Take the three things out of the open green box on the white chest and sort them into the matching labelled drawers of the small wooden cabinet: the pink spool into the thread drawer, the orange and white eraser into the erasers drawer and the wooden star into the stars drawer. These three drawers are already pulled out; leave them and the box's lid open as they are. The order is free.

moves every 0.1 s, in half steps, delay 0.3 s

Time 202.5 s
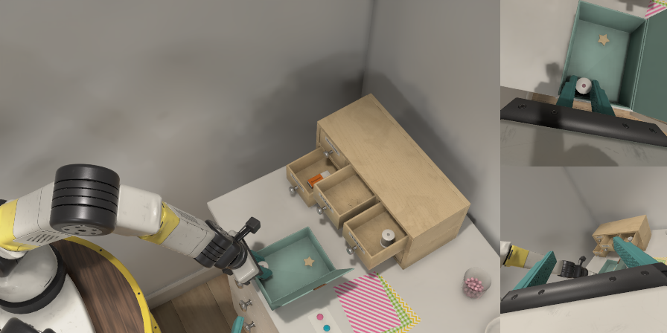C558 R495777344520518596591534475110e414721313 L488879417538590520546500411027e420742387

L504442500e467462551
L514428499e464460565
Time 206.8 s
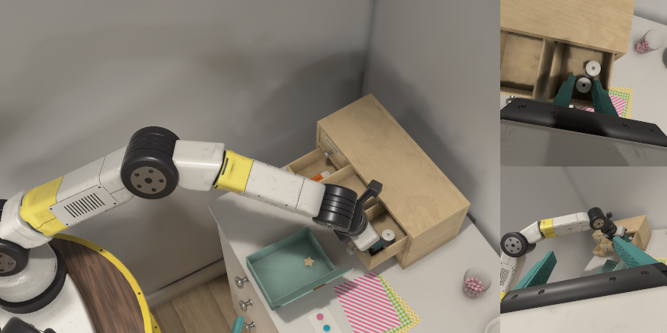C558 R495777344520518596591534476110e414721313 L549851422537591521549500413034e439763419

L412514500502500496500e446436493
L416536500502502496500
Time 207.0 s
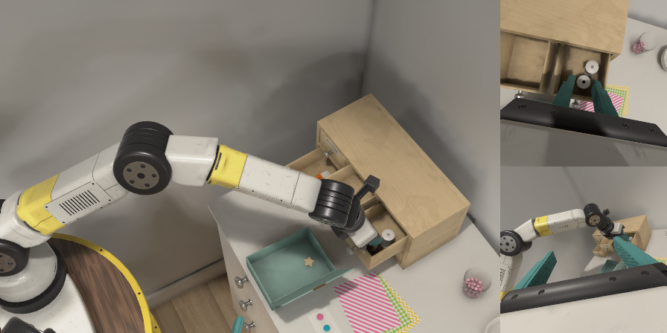C558 R495777344519518597591534476110e414721313 L543844421538590521548500412034e433755420

L424554501503502494500
L431564504503502494504
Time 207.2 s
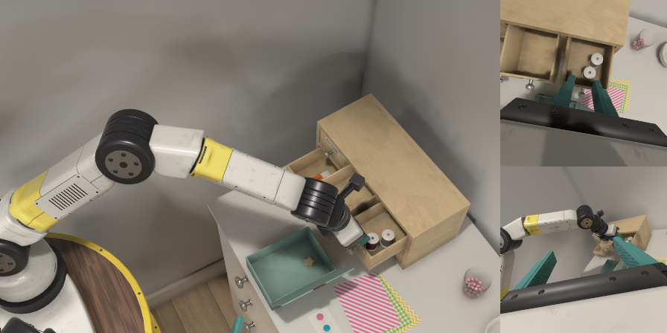C558 R495777344519518597591534476110e414721313 L536844421540589521548500412034e427747419

L439572507504500496500
L451578508504500496500
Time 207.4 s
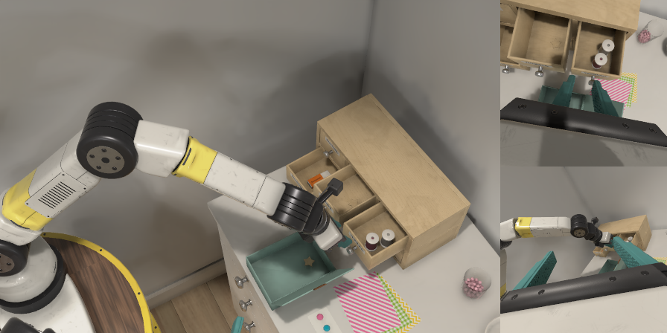C558 R495777344519518597591534476110e414721313 L525851421543588522547499412034e423743417

L467580507503502494500
L481576508
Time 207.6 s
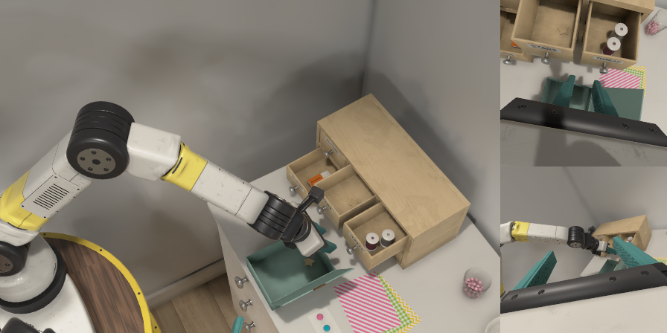C558 R495777344519518597591534476110e414721313 L520857421544587523547500412034e422742413

L493560507502500498500
L499542506502500498500
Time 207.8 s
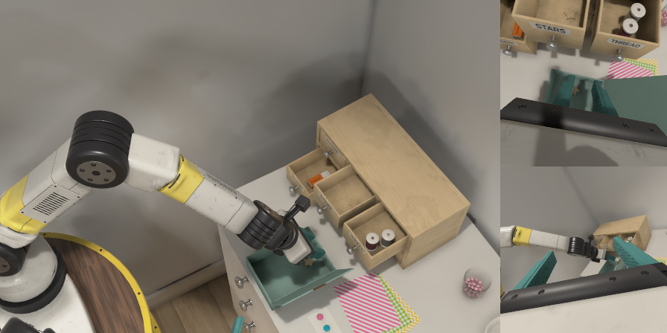C558 R495777344520518596591534476110e414721313 L515868422546586524546500411038e425744406

L500520502
L498504502
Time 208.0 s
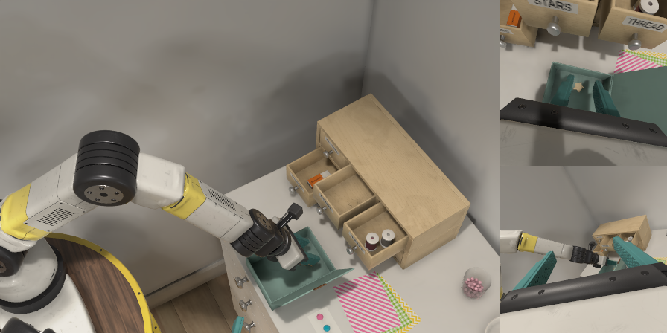C558 R495777344520518596591534475110e414721313 L515875423546585524546500411038e428748399

hold
hold
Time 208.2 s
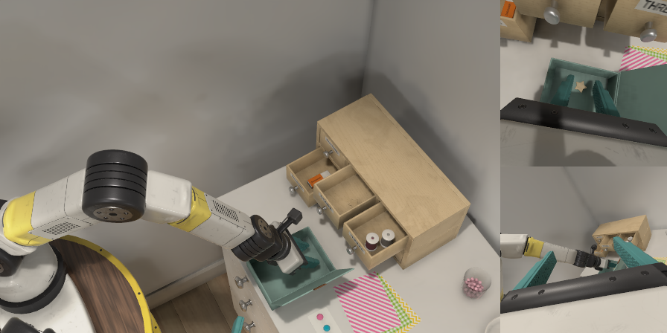C558 R495777344520518596591534475110e414721313 L515878423547585524546500411038e430750395

L502512502
L506524505
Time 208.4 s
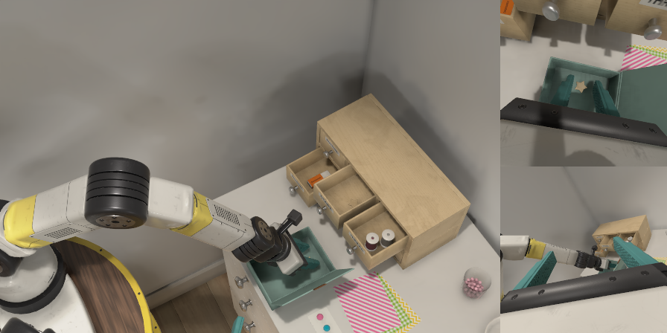C558 R495777344520518596591534475110e414721313 L515878423547585524546500411038e430750395

L506528505500498500500
L502522504
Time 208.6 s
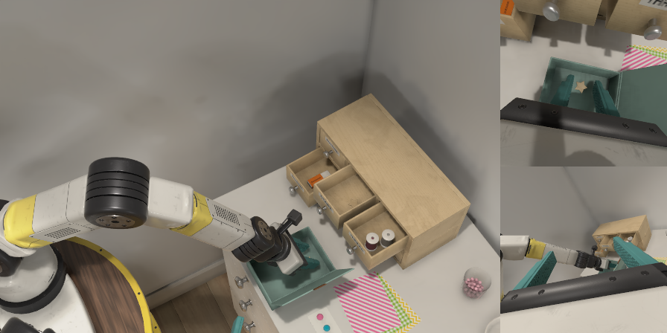C558 R495777344520518596591534475110e414721313 L515879424547585524546500411038e431751394

L500516504
L500510500
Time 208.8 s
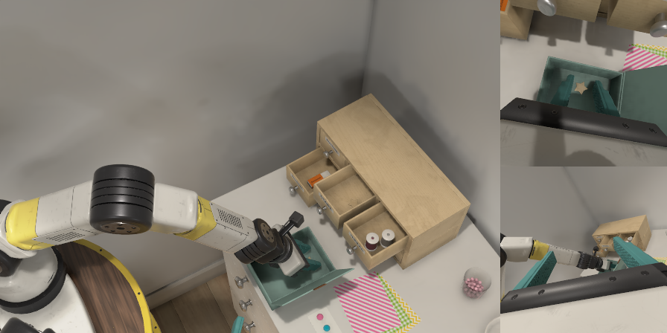C558 R495777344520518596591534475110e414721313 L516882424547585525546500411038e433754393

L498506500
hold
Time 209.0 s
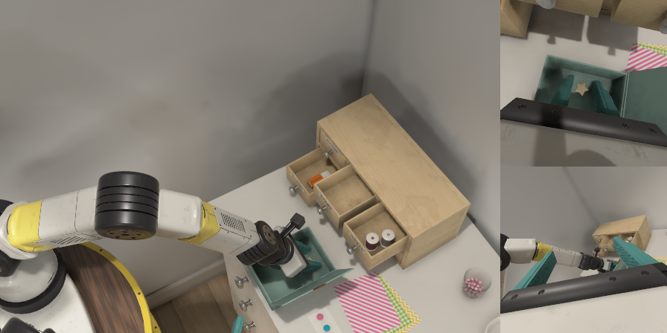C558 R495777344520518596591534475110e414721313 L517885424546585525547500412038e434756391

hold
L496500500
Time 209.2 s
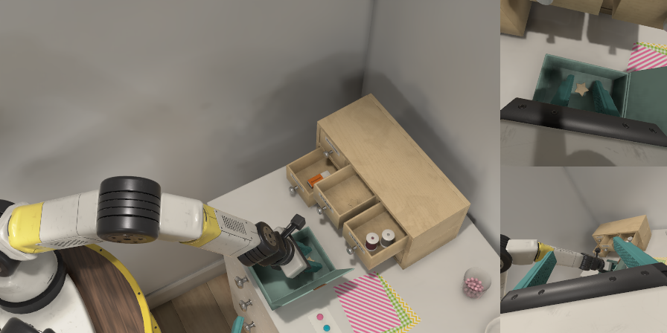C558 R495777344520518596591534475110e414721313 L517885424547585525547500412037e434757390

L496500500500500500483
hold
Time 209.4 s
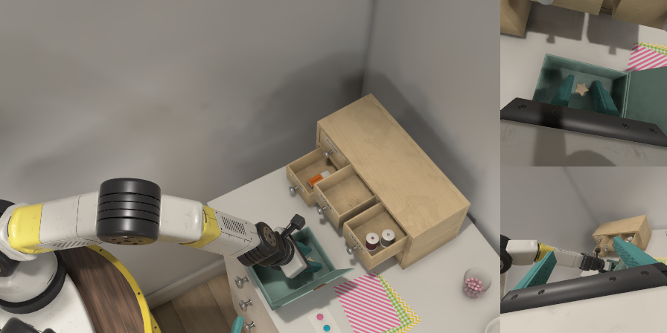C558 R495777344520518596591534475110e414721313 L517885424547585525547500412037e434757390

hold
hold
hold
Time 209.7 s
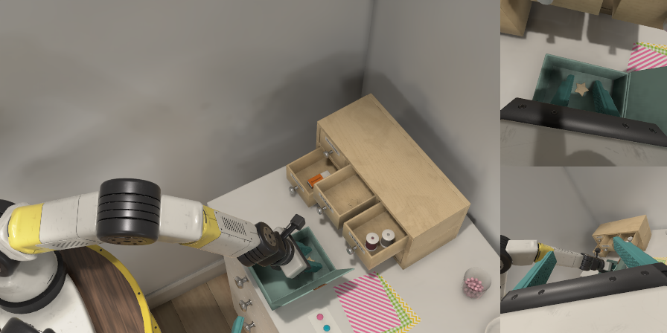C558 R495777344520518596591534475110e414721313 L517885424547585525547500412037e434757389

hold
hold
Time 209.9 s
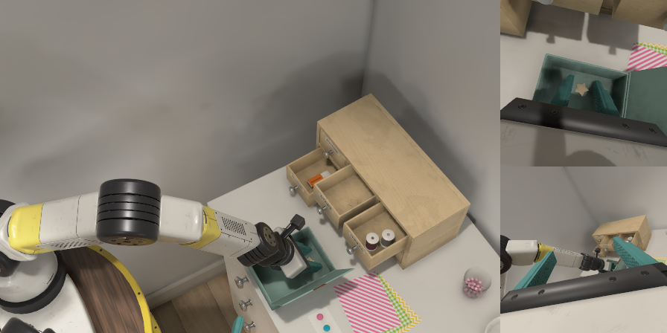C558 R495777343520518596591534475110e414721313 L517885424547585525547500412026e434757389

L498500504500500500492
hold
hold
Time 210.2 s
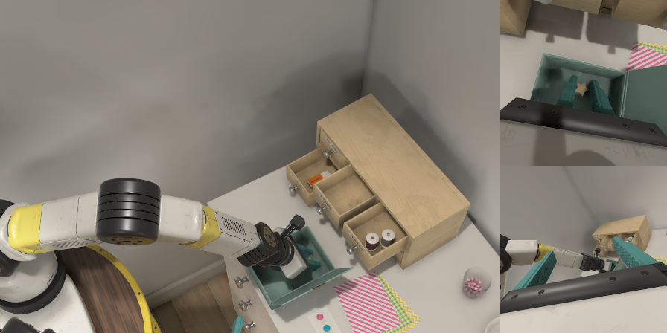C558 R495777344520518596591534475110e414721313 L517885424547585525547500412026e434757389

hold
L492486499
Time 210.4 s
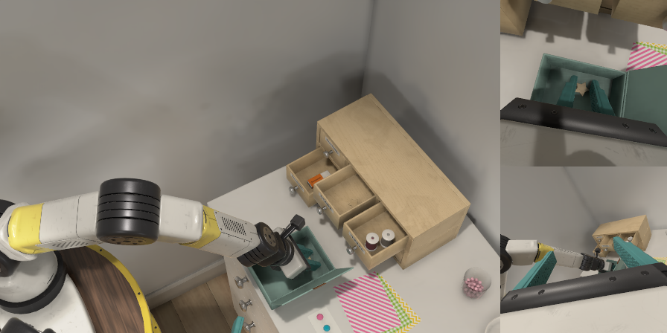C558 R495777344520518596591534475110e414721313 L517885424547585525547500412026e434757390

L488468497
L486448495
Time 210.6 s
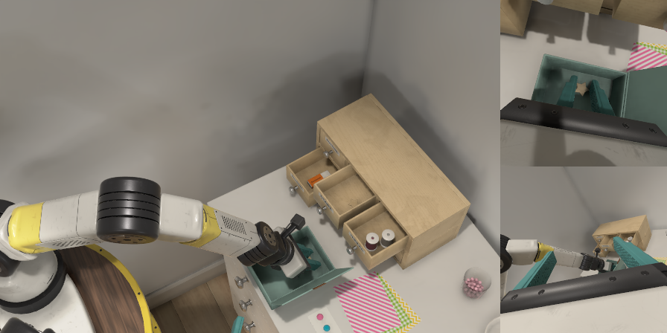C558 R495777344520518596591534475110e414721313 L517885424547585525547500412026e434757390

L484434497
L486420505e458444568
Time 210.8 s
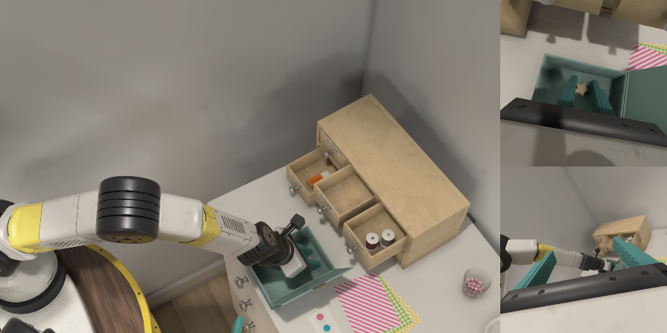C558 R495777344520518596591534476110e414721313 L516883424547585525547500412026e432754392

L491412515
L501412528
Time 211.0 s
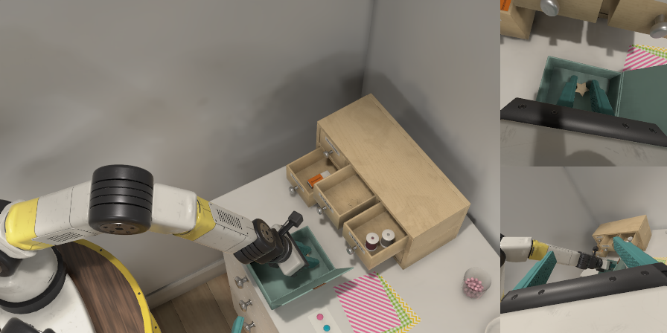C558 R495777344519518597591534476110e414721313 L515877423547585525547500412026e428748398

L514416541
L524426550
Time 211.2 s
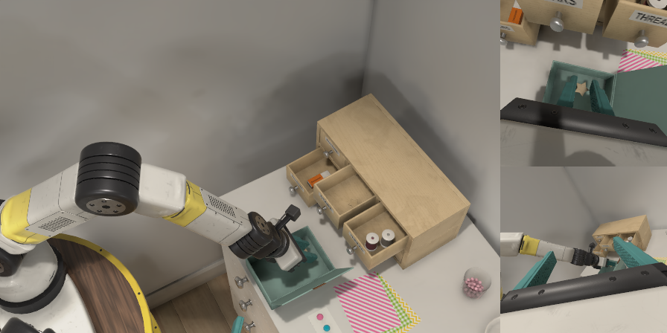C558 R495777344519518597591534476110e414721313 L514867424547585525547500412026e422742405

L531434557
L538446566500498498500
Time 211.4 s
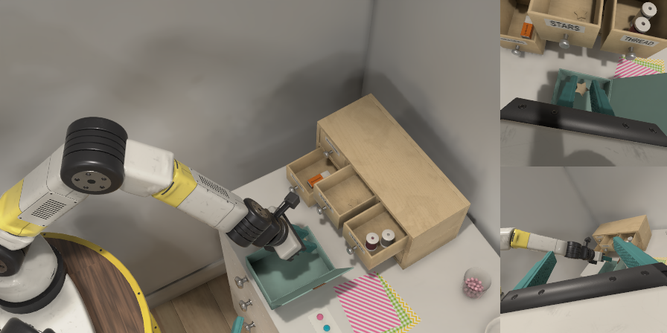C558 R495777344519518597591534476110e414721313 L515858428547585525547500412026e418738414

L546458568
L550476565
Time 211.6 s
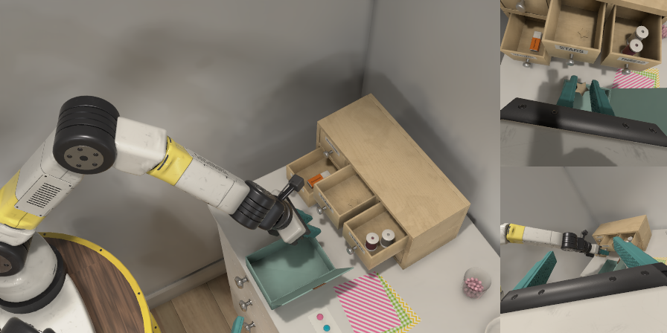C558 R495777344520518596591534475110e414721313 L518850434546585525547500412026e416738422

L549492559
L538506544
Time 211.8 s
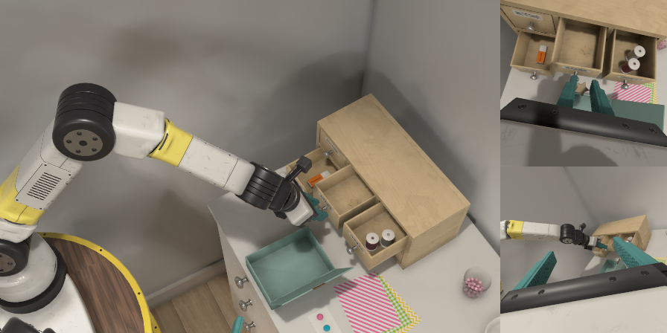C558 R495777344520518596591534475110e414721313 L522845441546585525548500412026e417740427

L528512527
L515508511
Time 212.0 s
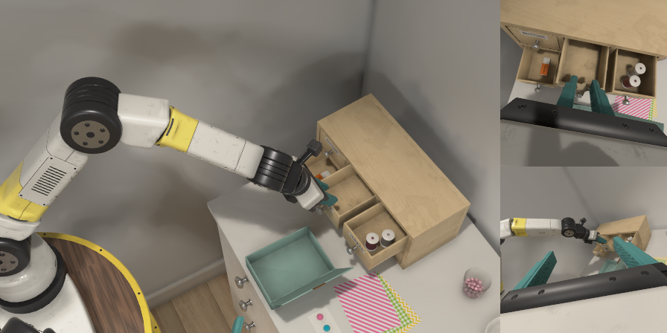C558 R495777344520518596591534475110e414721313 L528843448546585525548500412026e420744432

hold
hold
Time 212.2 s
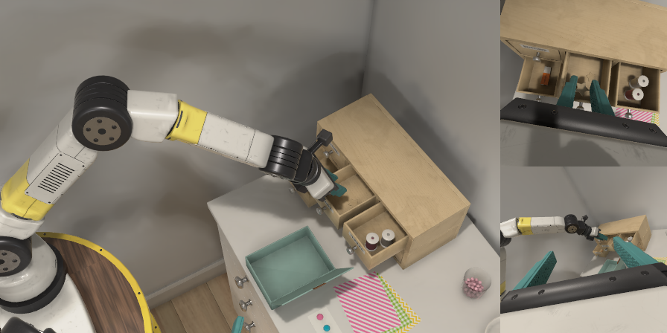C558 R495777344520518596591534475110e414721313 L532844452546585525548500412026e422747434

L496498502
hold
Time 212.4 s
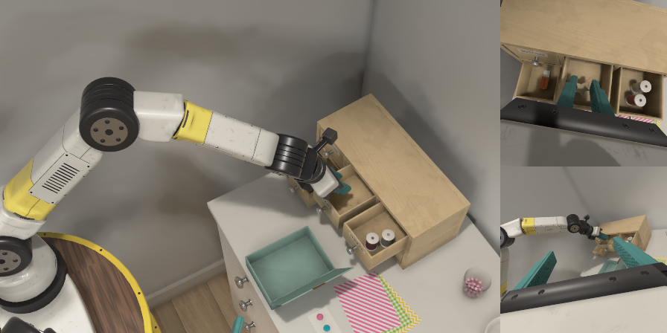C558 R495777344520518596591534475110e414721313 L534845453547585526548500412026e423747434

hold
L500516502
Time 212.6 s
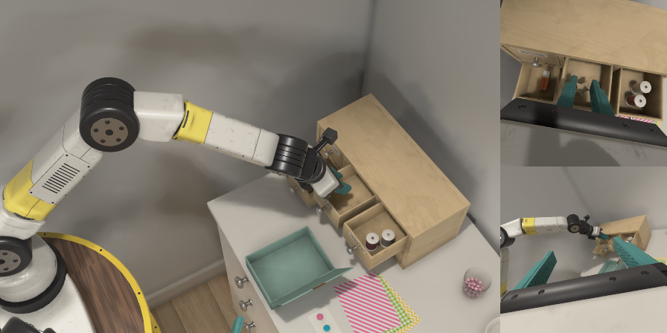C558 R495777344520518596591534475110e414721313 L534845453547585526548500412026e423747434

L502534502
L502546502
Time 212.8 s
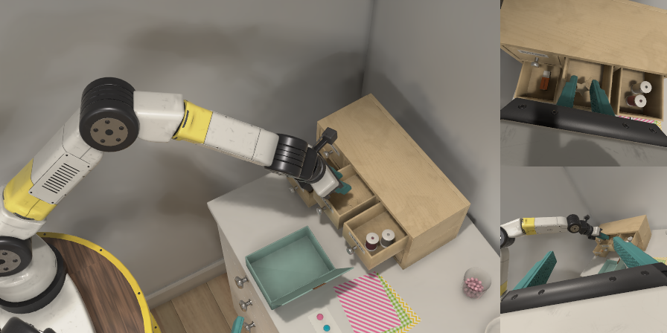C558 R495777344520518596591534475110e414721313 L534845453547585526548500412026e423747434

L504550504
L502546504
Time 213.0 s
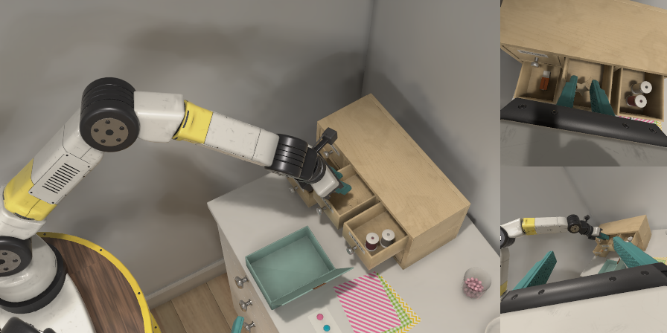C558 R495777344520518596591534475110e414721313 L534849453547585525548500412026e425749434

L502534502
L500524502
